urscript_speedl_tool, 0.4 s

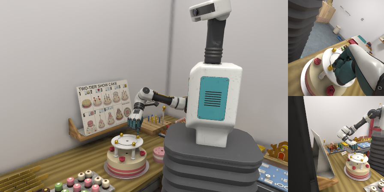R -19 503 1128, -1 96 -27, -27 -26 -93, 0, tips 21 44 80, 17 47 124, 6 44 74, -10 40 66, -22 38 59. Base. Camera 691, 1 25 97, 100 -4 0

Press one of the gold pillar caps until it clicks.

speedl(in_tool([0.002, -0.010, 0.016, 0.00, 0.03, 0.01]), a=5)
rq_move(255)
set_thumb([0.000, 0.000, 0.000])
set_index([0.000, 0.000, 0.000])
set_middle([0.000, 0.000, 0.000])
set_ring([0.000, 0.000, 0.000])
set_little([0.000, 0.000, 0.000])
set_base([0.000, 0.000, 0.000])
